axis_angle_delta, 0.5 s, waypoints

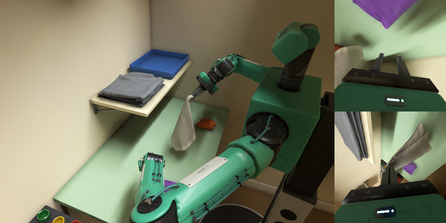R 446 -43 401, 52 49 -70, -58 -40 -71, 2. L 499 263 159, 45 -49 -75, 71 70 -4, 40. Base. Camera 63 836 953, 43 -71 -56, -85 -53 2

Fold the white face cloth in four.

right position: -1.4 1.1 -0.1; rotation: -0.02 -0.02 1.00 16.6; gripper: 0.0
left position: 0.0 1.0 0.9; rotation: -0.21 -0.23 -0.95 13.0
base: 0.0 0.0 0.0
